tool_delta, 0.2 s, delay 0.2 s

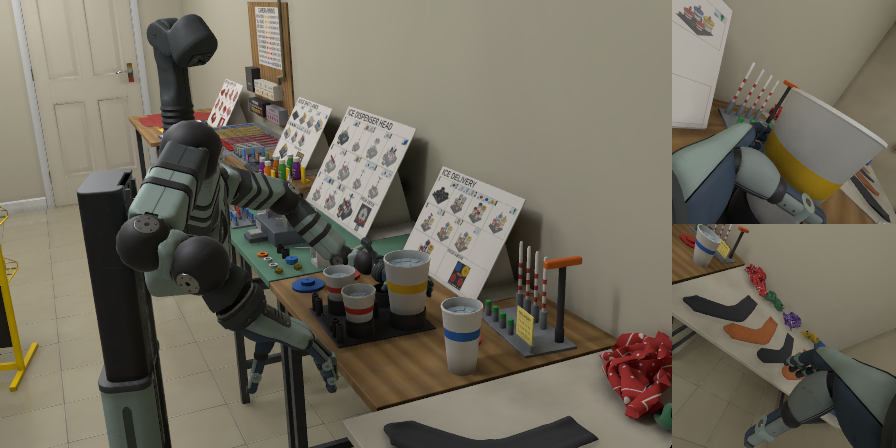R -83 489 855, 0 100 0, 99 0 13, 81, tips 13 -10 103, 18 89 104, 3 90 105, -11 90 102. L 136 717 1680, -4 10 -99, -100 2 5, 81, tips 13 15 102, 17 -100 96, 2 -94 103, -11 -93 100. Base. Camera 813, -2 31 95, 100 5 0

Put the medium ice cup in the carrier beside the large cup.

R501500499 L548498452495484504500t498509494i501490493m501492494r500490494 B500500500
